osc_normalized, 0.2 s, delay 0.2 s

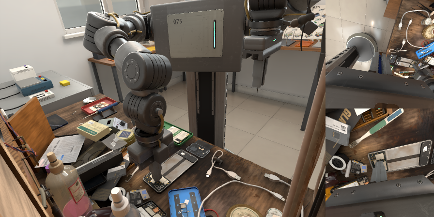R 587 -1 24, 0 0 -100, -91 42 0, 0. L 371 230 217, 0 0 -100, 91 -41 0, 8. Base. Camera 915 199 425, -80 -38 -47, -37 92 -11

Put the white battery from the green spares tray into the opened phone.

[-0.145, -0.012, 0.056, 0.001, -0.002, 0.273, 0.27, 0.000, 0.000, 0.000, 0.000, 0.000, 0.000, 1.00, 0.000, 0.000, 0.000]
